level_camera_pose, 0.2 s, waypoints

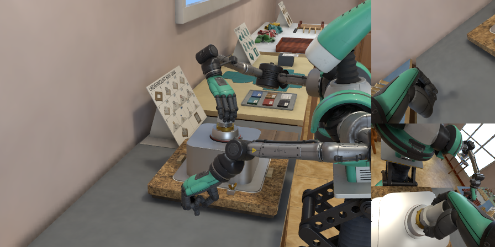R 138 497 1380, 1 100 -1, 48 -1 -88, 54, tips 15 13 125, 21 83 126, 4 81 126, -12 82 122, -28 83 109. L 31 610 948, -1 100 0, 98 1 -21, 0, tips 22 -44 81, 17 -48 125, 6 -43 75, -10 -40 66, -22 -38 60. Base. Camera 1513, 0 36 93, 100 0 0
R535624595501600499548499412054t500500500i500500500m500500500r500500500l500500500 L508652487499600500598501479000t500500500i500500500m500500500r500500500l500500500 B500500500

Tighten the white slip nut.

R535624595500600500518500402036t501519496i500491499m500496499r500497500l500497500 Ll499500501
